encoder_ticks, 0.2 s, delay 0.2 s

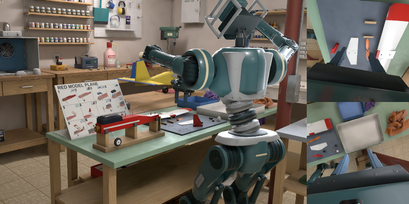R joints 121 61 -82 83 -91 110 5, 484 -413 460, 34 -8 -94, 25 -95 17, 56. L joints 101 14 -111 86 -81 73 -11, 485 28 141, 5 2 -100, 99 15 5, 69. Torso joints 390. Base. Camera -1150 993 517, 88 -42 -19, -43 -90 2
3425,2739,1116,2993,1011,3302,2100,56,3192,2206,788,3030,1122,2875,1918,69,390,0,0,2048

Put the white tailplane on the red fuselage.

3425,2740,1116,2994,1012,3302,2100,56,3073,2055,772,2842,1114,2837,1997,69,390,0,0,2048
